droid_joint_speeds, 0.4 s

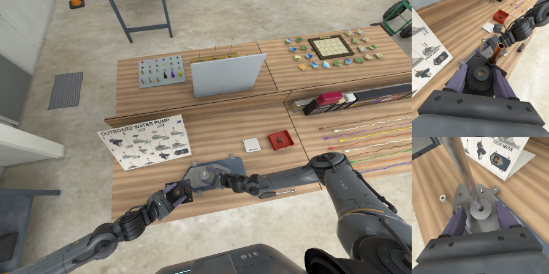R joints 39 38 -117 95 22 -15 -133, 315 -37 94, 40 66 -64, 86 -52 0, 67. L joints 17 71 -83 135 4 -22 -147, 249 106 272, 37 -67 -64, -88 -48 0, 59. Torso joints 660. Base. Head -12 69. Camera 215 -11 967, 36 -7 -93, -20 -98 0

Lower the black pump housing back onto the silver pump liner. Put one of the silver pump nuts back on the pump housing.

[0.16, 0.51, -0.19, 0.58, 0.05, -0.02, -0.18, 0.29, 0.10, -0.22, 0.04, -0.04, -0.13, -0.19, 0.10, 0.48, -0.007, 0.000, 0.000, 0.000, 0.00, 0.00]
